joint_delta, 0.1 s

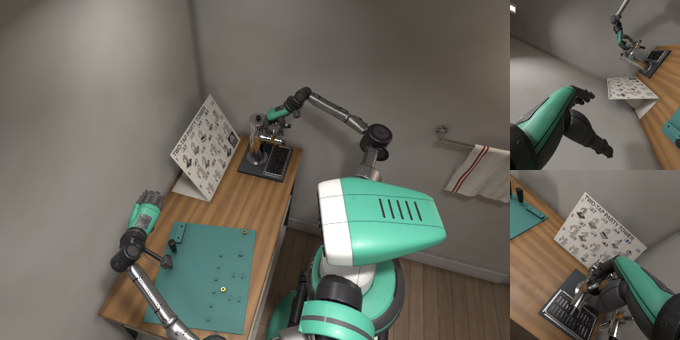R joints 92 104 -76 89 111 -67 -25, 407 -576 1038, -1 8 -100, 99 17 0, 23, tips 15 27 124, 23 66 126, 7 65 125, -11 43 56, -22 42 51. L joints 89 30 -57 66 122 -60 -76, 642 29 1161, 42 -50 -76, 14 86 -49, 96, tips 15 12 123, 21 -106 124, 4 -106 125, -13 -107 122, -28 -104 102. Torso joints 249. Base. Camera 169 502 2084, 18 -62 -76, -95 -30 2

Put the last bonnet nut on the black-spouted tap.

R499502498503500504501485t501515496i498488496m499494498r500500500l501499500
